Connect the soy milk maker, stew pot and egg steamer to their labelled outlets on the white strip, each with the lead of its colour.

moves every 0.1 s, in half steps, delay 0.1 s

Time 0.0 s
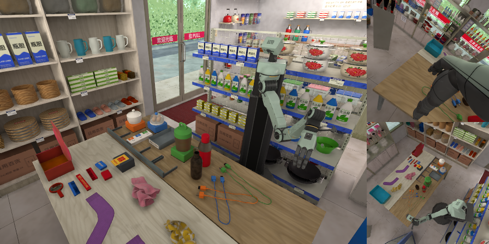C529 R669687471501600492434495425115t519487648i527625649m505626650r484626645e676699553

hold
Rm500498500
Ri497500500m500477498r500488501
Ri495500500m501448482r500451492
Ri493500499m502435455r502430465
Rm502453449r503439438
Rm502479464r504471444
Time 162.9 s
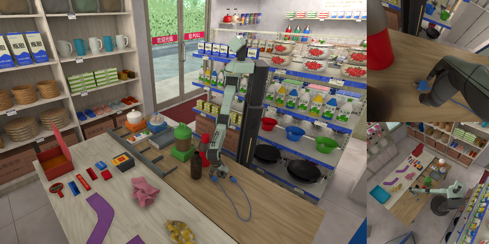C529 R550747501471596506589524537029t519522649i520590650m508552589r487549580e567674562

R500528509
R498516504500500500500
hold
hold
Rt500502500i500497500
Rt500505500i500494500
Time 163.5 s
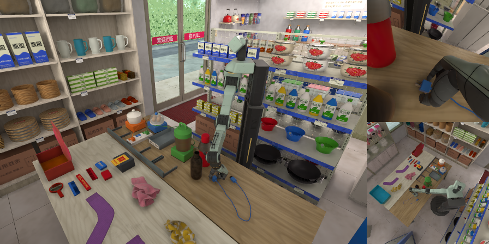C529 R550752503472596506589524539029t519522649i520589650m508552589r487549580e567675563

Rt500505500
Rt500505500i500494500
Rt500504500i501494500
Rt500504500i501494500
Rt500505500i501494500
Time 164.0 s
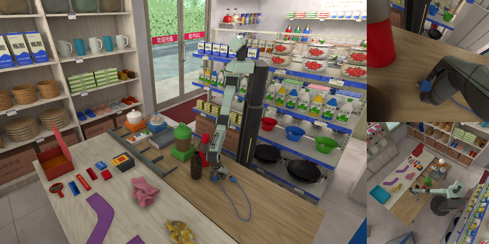C529 R550752503472596506589524539019t520528649i520582650m508552589r487549580e567676563

Rt500504499i500495499
Rt501514497i502486496m500500498r500500497
Rt502523493i504477492m500500496r500500496
Rt502527492i504474491
Rt502527492i504473491m500500496r500500497
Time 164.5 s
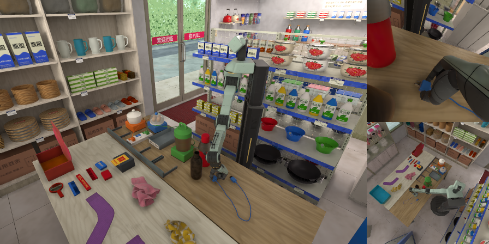C529 R550752503472596506589524539015t520531649i521578650m508552587r487549577e567676563

Rm500500496r500500497
Rm500500496r500500497
Rm500500496r500500497
R501496498500502500500m500500496r500501497
R511478490500510500500
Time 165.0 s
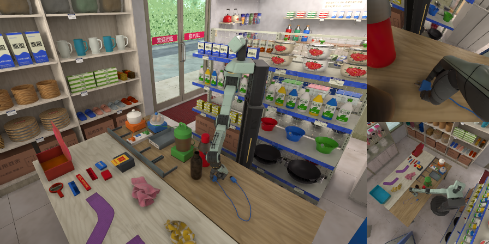C529 R550752503472596506589524539014t520532648i520578650m509553581r487549572e567676563

R525458479500520500500m500500497r500501497
R533456476500530500500
R537462477500536500500m500501498r500501498
R541472479501536498500
R546476482501536498500r499502499
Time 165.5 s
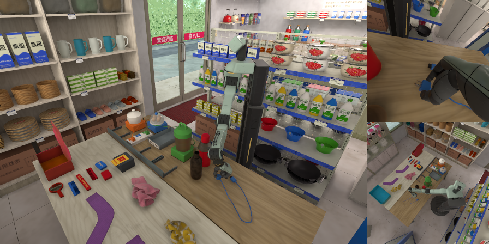C529 R557743498473596512595524519014t520532648i520578650m509553577r487550569e569675562

R555484486501536498500
R564492490500536500500
R567496494500538500500
R569498499501538498500
R567498503499536497500
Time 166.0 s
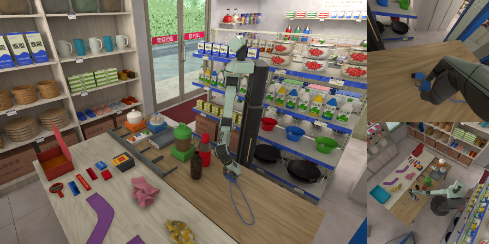C529 R573739495480596521596524485015t520532648i520578650m509554576r486552568e575684565

R567500503498536499500
R565502506500536500500
R568502510499536497500
R568504510499538497500
R570506511499538497500
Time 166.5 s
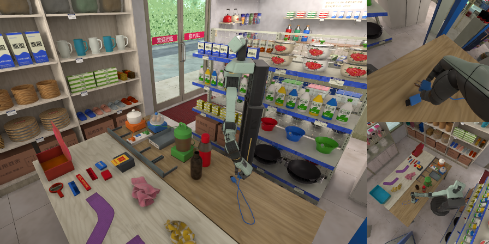C529 R592739496489596526585522452015t519532648i520578650m509554576r486552568e584698574

R566508511498536499500
R560512513498536499500
R554518512499536497500
R548522511499536497500
R540526508499534497500
